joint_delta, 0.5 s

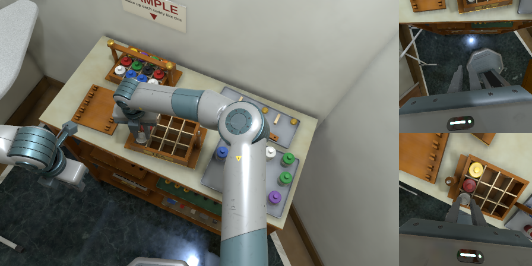R joints 103 4 -113 81 -74 70 -108, 627 58 91, 0 0 -100, 0 -100 0, 30. L joints 111 45 -87 137 -68 91 -100, 393 181 247, 0 0 -100, -23 -97 0, 17. Torso joints 659. Base. Camera 175 -137 1087, 43 0 -90, 7 -100 3

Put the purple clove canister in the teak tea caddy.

R556642483683484487529501 L500501500500500500499500 B500500500
